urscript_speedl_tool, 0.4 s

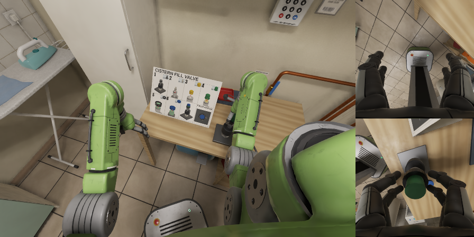R 292 652 443, 0 100 1, 55 0 84, 56, tips 18 -36 146, 18 36 146, -18 36 146, -18 -35 146. L -207 574 302, 0 100 0, 96 0 29, 126, tips 18 74 147, 18 -74 147, -18 -74 147, -18 74 147. Base. Camera 840, 0 82 57, 100 0 0

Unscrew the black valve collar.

speedl(in_tool([0.000, 0.000, -0.001, 0.01, 0.00, 0.03]), a=5) # right
rq_move(154) # right
set_thumb([-0.001, 0.011, 0.001]) # right
set_index([0.000, -0.012, 0.000]) # right
set_middle([0.000, -0.010, 0.000]) # right
set_ring([0.000, 0.008, 0.000]) # right
speedl(in_tool([0.000, 0.000, 0.000, 0.00, 0.00, 0.00]), a=5) # left
rq_move(0) # left
set_thumb([0.000, 0.000, 0.000]) # left
set_index([0.000, 0.000, 0.000]) # left
set_middle([0.000, 0.000, 0.000]) # left
set_ring([0.000, 0.000, 0.000]) # left
set_base([0.000, 0.000, 0.000])
